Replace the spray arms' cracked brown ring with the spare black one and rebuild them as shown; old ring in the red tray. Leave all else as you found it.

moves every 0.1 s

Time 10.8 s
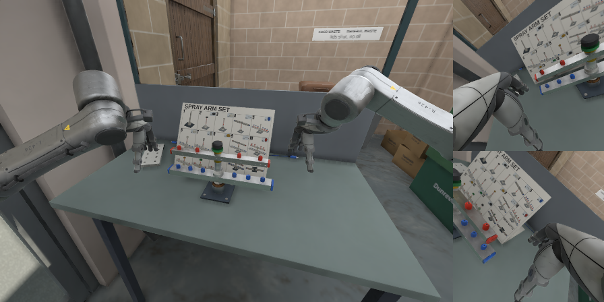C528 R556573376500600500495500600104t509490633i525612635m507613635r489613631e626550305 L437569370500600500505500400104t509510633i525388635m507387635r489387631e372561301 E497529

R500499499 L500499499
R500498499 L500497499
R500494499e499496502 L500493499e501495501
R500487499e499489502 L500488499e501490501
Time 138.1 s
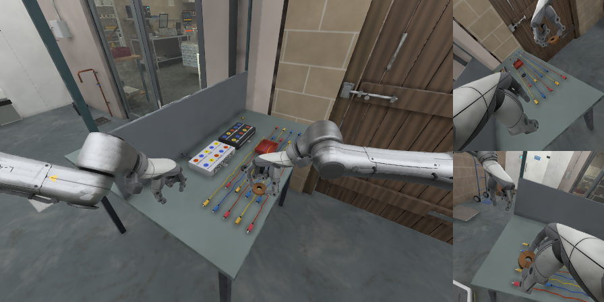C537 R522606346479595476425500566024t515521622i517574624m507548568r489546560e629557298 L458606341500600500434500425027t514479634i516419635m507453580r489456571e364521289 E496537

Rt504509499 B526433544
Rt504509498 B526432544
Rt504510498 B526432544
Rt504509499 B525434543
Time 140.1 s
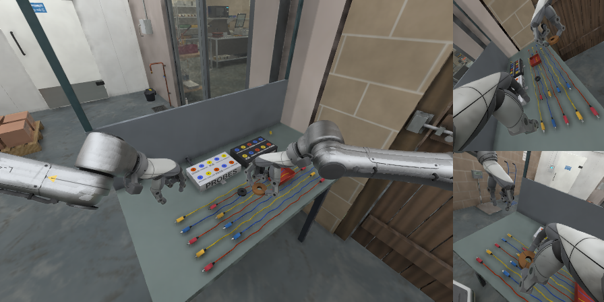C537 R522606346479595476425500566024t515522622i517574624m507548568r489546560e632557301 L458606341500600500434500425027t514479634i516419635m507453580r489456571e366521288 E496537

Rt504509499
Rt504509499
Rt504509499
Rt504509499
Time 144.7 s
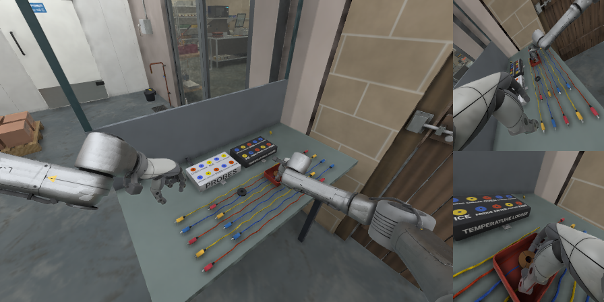C537 R563665423471595515544500590024t515521622i517574624m507548568r489546560e601600311 L458606341500600500434500425027t514479634i516419635m507453580r489456571e366521288 E496537

Rt501502500i500498500
Rt500499500i500501500
hold
Rt500499500
Rt500499500i500501500
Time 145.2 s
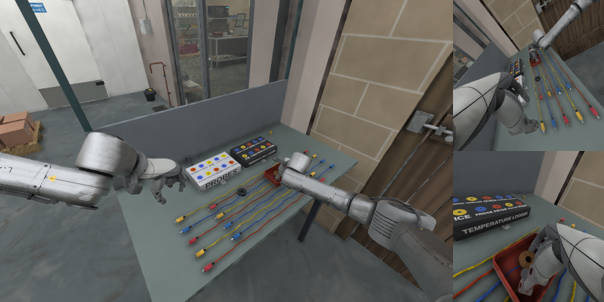C537 R563665423471595515544500590026t515520622i517577624m507548568r489546560e601600311 L458606341500600500434500425027t514479634i516419635m507453580r489456571e366521288 E496537

Rt499496502i499503500
Rt499495503i499504500
Rt499494503
Rt499494503
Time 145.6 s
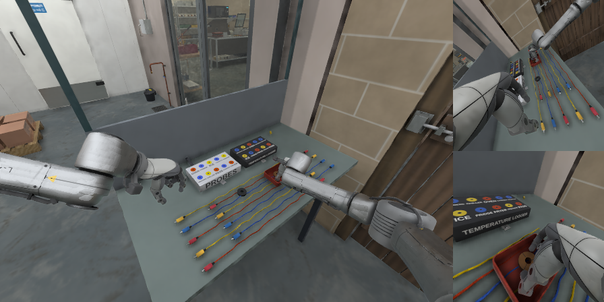C537 R563664423471595515544500590031t514518624i516581624m507548568r489546560e601600311 L458606341500600500434500425027t514479634i516419635m507453580r489456571e366521288 E496537

R500500498
R500494498t499495502i500499500
R499486498t499495501
R498474498t500499499i500501499m500499502r500499502
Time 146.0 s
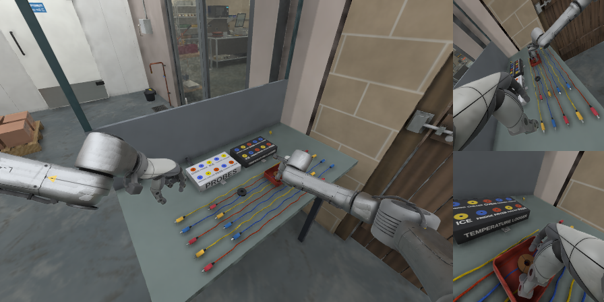C537 R563660422471595515545500590035t513513626i517580624m507548568r489546560e602599311 L458606341500600500434500425027t514479634i516419635m507453580r489456571e366521288 E496537

R495468495500499500500t501504497i500503499m500499506r500499506
R481476487500497499500t501505497m500498508r500497507e506491502
R466489478500496498500t501504497i500501500m500499508r500498507e500499501
R459499474499496497500m500500506r500499505
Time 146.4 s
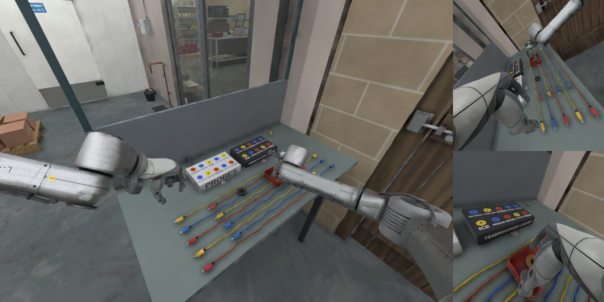C537 R553652416473595514541498591030t514518622i517583623m507546578r489543569e606596311 L458606341500600500434500425027t514479634i516419635m507453580r489456571e366521288 E496537

R457504473499495497500
R457506472499495497500
R457505472498495497500e486509503
R457505472498495497500e484507505
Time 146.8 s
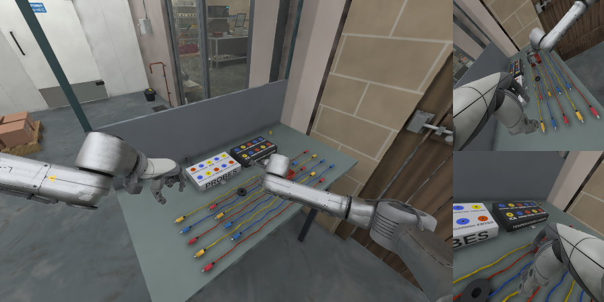C537 R535655405477597511535498594030t514518622i517583623m507547580r489543571e602600311 L458606341500600500434500425027t514479634i516419635m507453580r489456571e366521288 E496537

R459504474499495497500e482508505
R463504476499496497500e483509504
R469504480499496498500e484507504
R478503486
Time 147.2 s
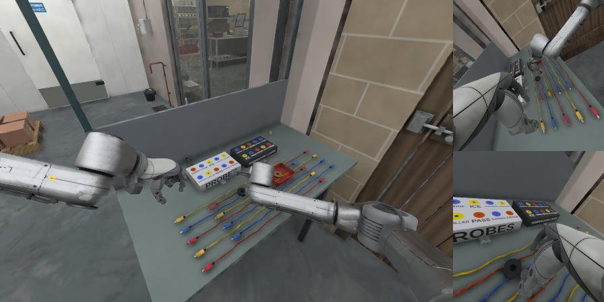C537 R521657395480598508529498596030t514518622i517583623m507547580r489543571e596604312 L458606341500600500434500425027t514479634i516419635m507453580r489456571e366521288 E496537

R486501491500498499500
R494500495
hold
R501499499
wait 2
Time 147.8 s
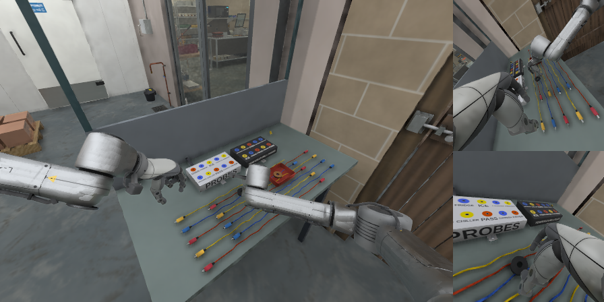C537 R518657394480598508528498596030t514518622i517583623m507547580r489543571e594605312 L458606341500600500434500425027t514479634i516419635m507453580r489456571e366521288 E496537

hold
R501499499
hold
R501499499
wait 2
R498504499499500500500
R495510500
